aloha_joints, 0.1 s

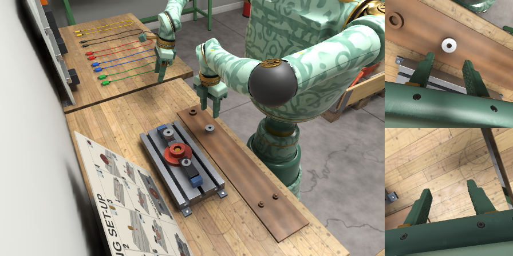R joints 53 71 -65 129 84 -97 -80, 392 -321 128, 30 -7 -95, -22 -98 0, 59. L joints 89 4 -105 104 109 -92 141, 324 -43 111, 0 0 -100, -21 98 0, 48. Torso joints 423. Base. Camera 694 545 688, -33 -65 -69, -88 48 -3
[1.549, 0.072, -1.830, 1.823, 1.896, -1.598, 2.463, 0.44, 0.921, 1.244, -1.136, 2.258, 1.471, -1.687, -1.402, 0.53, 0.423, 0.000, 0.000, 0.000]

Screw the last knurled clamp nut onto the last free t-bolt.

[1.482, 0.062, -1.871, 1.784, 1.810, -1.559, 2.482, 0.44, 0.920, 1.244, -1.136, 2.257, 1.470, -1.685, -1.403, 0.53, 0.423, 0.000, 0.000, 0.000]
